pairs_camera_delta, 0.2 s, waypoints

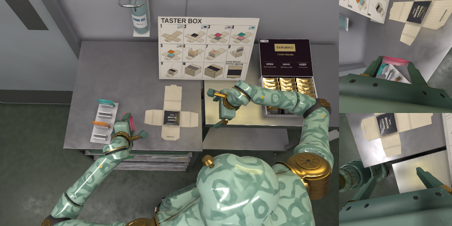R 196 -1 1041, -25 32 91, 6 -93 35, 110. L -162 45 1006, 6 -40 92, 9 92 39, 69. Base. Camera 1934, 0 -36 -93

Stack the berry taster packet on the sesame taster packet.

R: position x=+0 y=+0 z=+0 rotation rx=+0.0 ry=+0.5 rz=+0.3 | L: position x=+69 y=-10 z=+25 rotation rx=+4.0 ry=-19.3 rz=+42.1 grip=-2 | base forward=+0 left=+0 turn_left=+0.1
